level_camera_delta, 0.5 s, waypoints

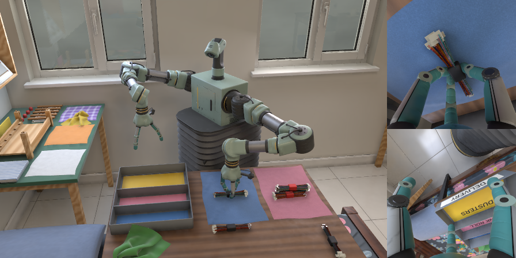R -258 809 1430, 0 100 0, 57 0 -82, 142, tips 0 -82 147, 71 41 147, -71 41 147. L 152 955 1188, 0 100 0, 8 0 -100, 12, tips 0 26 147, 6 -5 146, -5 -5 146. Base. Camera 973, -1 47 88, 100 2 0

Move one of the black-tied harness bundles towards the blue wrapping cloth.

R500500500500500500500 L501500500500500500553t500513500i528485500m471485500 B500500500
